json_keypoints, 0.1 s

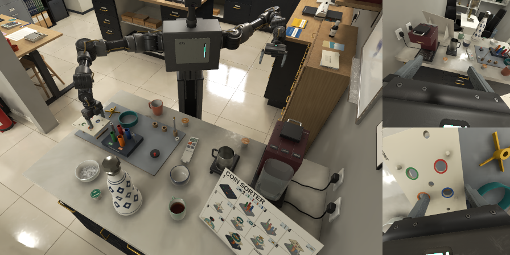R 461 -594 93, 0 1 -100, -84 54 0, 84. L 339 431 362, 84 -41 -36, -46 -88 -8, 110. Base. Camera 1453 -108 1090, -67 5 -74, 8 100 0
{"right": {"points": [460.4, -594.9, 212.5, 504.5, -622.4, 92.5, 417.1, -566.1, 92.5]}, "left": {"points": [238.2, 480.0, 405.4, 308.6, 373.8, 356.5, 368.8, 488.6, 366.8]}, "base": [0.0, 0.0, 0.000]}

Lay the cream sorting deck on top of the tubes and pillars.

{"right": {"points": [470.0, -579.2, 265.4, 509.8, -604.4, 145.4, 430.4, -553.5, 145.4]}, "left": {"points": [237.9, 480.9, 405.2, 308.3, 374.7, 356.2, 368.6, 489.4, 366.5]}}
